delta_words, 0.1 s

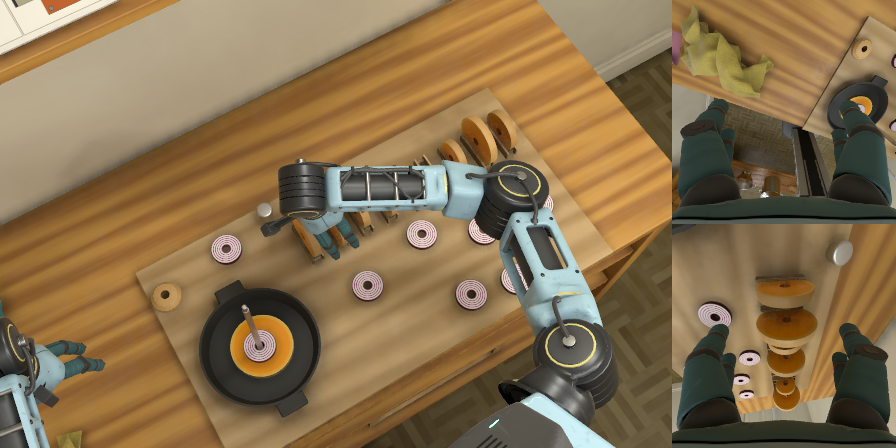R -39 1269 551, 12 96 25, -49 -16 86, 112, tips 19 -66 131, 19 66 131, -19 66 132, -19 -66 131. L -400 1115 223, 0 100 0, 62 0 78, 112, tips 19 66 131, 19 -66 131, -19 -66 131, -19 66 131. Base. Camera 1408, -2 92 39, 100 2 0

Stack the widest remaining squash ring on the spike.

R right 1 down 1 away 4 tipaway 2 tipright 2t500500500i500500500m500500500r500500500 L right 0 tipaway 0 B500500500
